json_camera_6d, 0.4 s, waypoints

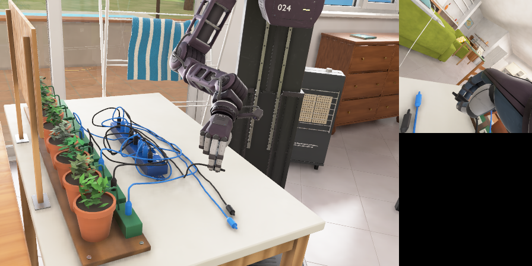R 36 73 862, -20 97 10, -19 6 -98, 10, tips 12 29 104, 19 51 105, 5 51 104, -8 36 47, -18 35 42. Base. Camera 536, 9 -91 -40
{"arm": {"position": [0.036, 0.073, 0.862], "rotation": [0.960, 0.218, -0.176, -0.193, 0.060, -0.979], "gripper": 0.010, "thumb": [0.012, 0.029, 0.104], "index": [0.019, 0.051, 0.105], "middle": [0.005, 0.051, 0.104], "ring": [-0.008, 0.036, 0.047], "little": [-0.018, 0.035, 0.042]}, "base": [0.000, 0.000, 0.000]}

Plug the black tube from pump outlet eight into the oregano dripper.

{"arm": {"position": [0.029, 0.047, 0.883], "rotation": [0.926, 0.266, 0.268, 0.235, 0.151, -0.960], "gripper": 0.000, "thumb": [0.013, 0.038, 0.101], "index": [0.019, 0.046, 0.103], "middle": [0.005, 0.046, 0.103], "ring": [-0.008, 0.036, 0.047], "little": [-0.018, 0.035, 0.042]}, "base": [0.000, 0.000, 0.000]}
